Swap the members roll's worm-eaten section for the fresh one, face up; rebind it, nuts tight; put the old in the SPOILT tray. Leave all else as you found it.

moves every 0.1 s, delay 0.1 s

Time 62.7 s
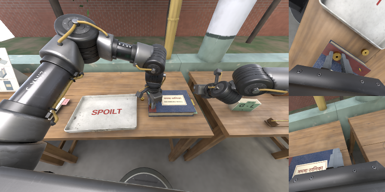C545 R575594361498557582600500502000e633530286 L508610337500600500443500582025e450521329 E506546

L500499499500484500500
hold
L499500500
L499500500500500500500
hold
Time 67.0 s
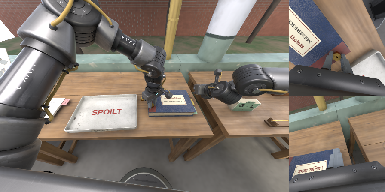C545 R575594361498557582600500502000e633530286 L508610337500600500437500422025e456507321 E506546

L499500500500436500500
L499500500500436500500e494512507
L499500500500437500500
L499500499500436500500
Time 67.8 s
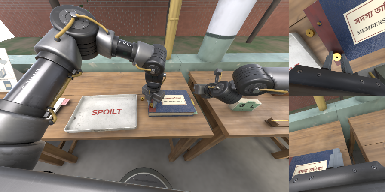C545 R575594361498557582600500502000e633530286 L508610337500600500590500456025e451517327 E506546

L500500498500438500500
L500500498500437500500e499503501
L500500498500437500500
L500500498500437500500e501497499
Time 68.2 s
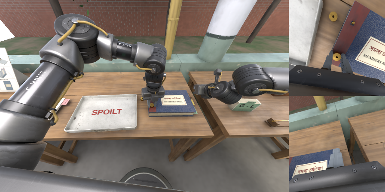C545 R575594361498557582600500502000e633530286 L508610337500600500591500541025e451520328 E506546

L500500498500438499500e500499500
L501500499500437499500e501495498
L501500499500437499500
L501500499500438500500e500501500
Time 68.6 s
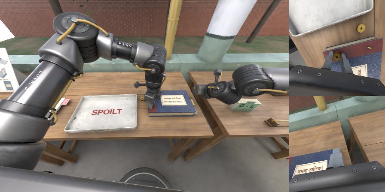C545 R575594361498557582600500502000e633530286 L508610337500600500526500596025e451519328 E506546

L501500499500437500500e500500500
L501500499500436500500e500497499
R500500500 L501500500500440499510e500500500
L501500500500461500500
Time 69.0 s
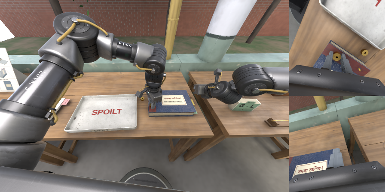C545 R575594361498557582600500502000e633530286 L508610337500600500443500582025e451519328 E506546

L501500500500484500500
hold
L500500500500504500500
L499500500500525500500
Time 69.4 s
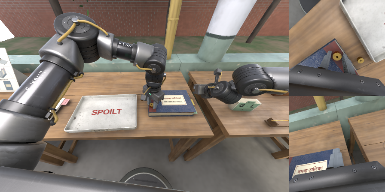C545 R575594361498557582600500502000e633530286 L508610337499600500433500574035e451519328 E506546

L500500500500548499500
L500500500500561500500e503486494
L500500500500562500500
L500499500500563500500
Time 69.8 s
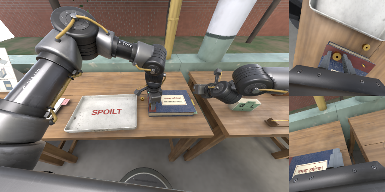C545 R575594361498557582600500502000e633530286 L508610337500600500502500600035e452515326 E506546

L500499500500563500500e505486493
L499500500500563500500
L499500499500563500500
L500500499500563500500e506486491
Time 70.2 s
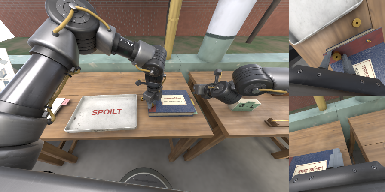C545 R575594361498557582600500502000e633530286 L508610337499600500579501561035e454510323 E506546

L500500500500563499500
L500499501500563500500
L500499500500563500500
L500500500500563500500e505493495
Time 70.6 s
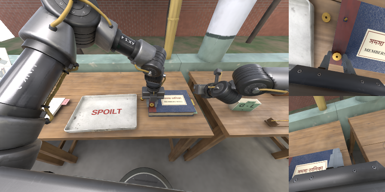C545 R575594361498557582600500502000e633530286 L508610337500600500598500478035e457505320 E506546

L500500500500563500500e500498499
L500500500500563500500
L499500500500563500500e499501501
L499499500500564500500
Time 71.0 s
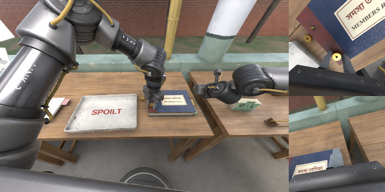C545 R575594361498557582600500502000e633530286 L508610337499600500545501411035e458504319 E506546

L500500499500563500500e498501501
L500500500500562500500e499501501
L500500500499563500500e499502501
L500500501500564500500e499501501
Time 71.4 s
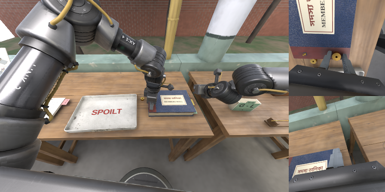C545 R575594361498557582600500502000e633530286 L508610337500600500459500409035e458504319 E506546

L500500500500564500500e499501501
L500500499500563500500e500501501
L500499500500558500465
L500500500500538500500
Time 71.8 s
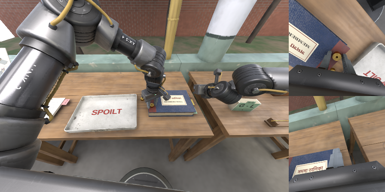C545 R575594361498557582600500502000e633530286 L508610337500600500404500473035e458504319 E506546

L500500500500516500500
hold
hold
hold
L500500499500476500500
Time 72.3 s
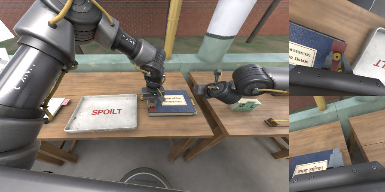C545 R575594361498557582600500502000e633530286 L508610337500600500401500486025e458503319 E506546

L500500499500451500500
L500500499500439500500
L500500499500437500500
L500500499500438500500
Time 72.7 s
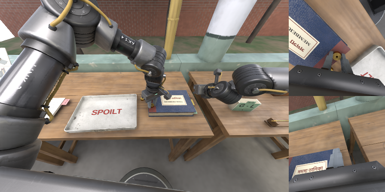C545 R575594361498557582600500502000e633530286 L508610337500600500428500430025e455508322 E506546

L500500499500437499500
L500500500500437499500
L500500500500437500500e495513507
L500500500500437500500
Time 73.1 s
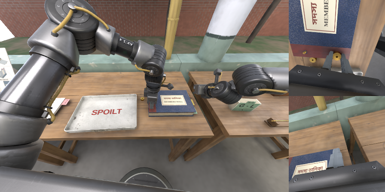C545 R575594361498557582600500502000e633530286 L508610337500600500508500400025e453513325 E506546

L500500500500438500500
L500500500500437500500
L500500500500437500500e496511505
L500500500500437500500e499505502
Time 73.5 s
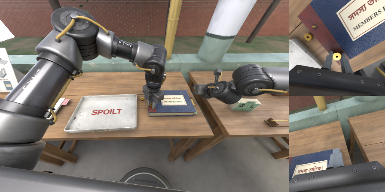C545 R575594361498557582600500502000e633530286 L508610337500600500582500442025e451519328 E506546

L500500500500437500500e499502501
L500500500500438500500e499503501
L500500500500439500500e500500500
L500500500500438500500e500500500
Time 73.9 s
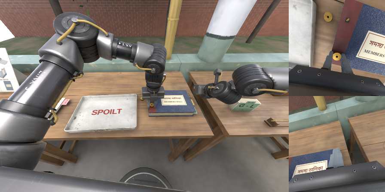C545 R575594361498557582600500502000e633530286 L508609337500600500597500526025e451519328 E506546

L500500500501438500500e501498499
L500500500500437500500
L500500500500437500500e500499500
L500500500500438500500e500499500
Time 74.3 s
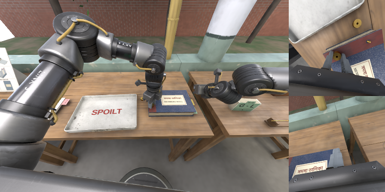C545 R575594361498557582600500502000e633530286 L508609337500600500542500591025e451520328 E506546

L500500500500437500500e501495498
L500499500500438500500
L500498499500438500500e500500500
L499497500500438500500e500497499
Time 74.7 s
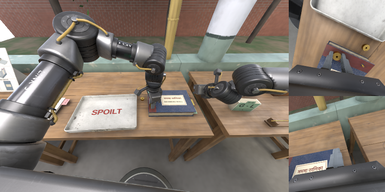C545 R575594361498557582600500502000e633530286 L508609337500600500458500591025e451520328 E506546

L499496500500441500500
L500497500500462500500
L500499500500484500500
L500500500
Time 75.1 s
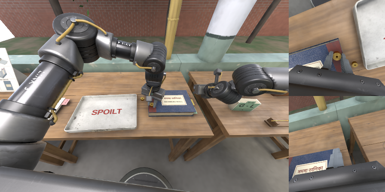C545 R575594361498557582600500502000e633530286 L508608337500600500411500546025e450520328 E506546

hold
hold
L500495500500502500500
L499491500500505500500
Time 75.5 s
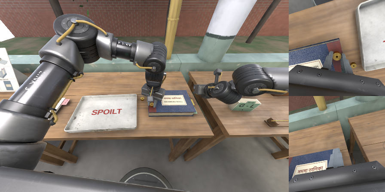C545 R575594361498557582600500502000e633530286 L508608337500600500411500545025e450520328 E506546

L494489500500516500500
L488490499500529500500
L477493499500541500500e479484497
L468499499500549500500e472485498
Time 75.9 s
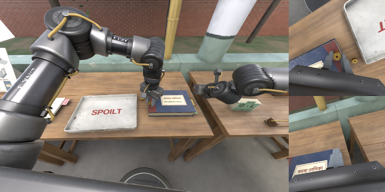C545 R575594361498557582600500502000e633530286 L503604337500600500433500574025e446515327 E506546

L471508499500551500500e476493500
L480518499499548500500e486502502
L491529500499535500500
L497535500500520500500
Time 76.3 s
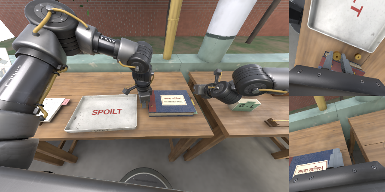C545 R575594361498557582600500502000e633530286 L495611337500600499490501600025e439515328 E506546

L499533500501509500500
L500524500
L500515500
L500509500500500500517
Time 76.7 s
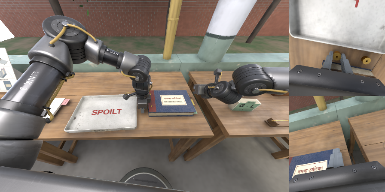C545 R575594361498557582600500502000e633530286 L494621337500600500498500600025e440522331 E506546

hold
hold
hold
hold
hold
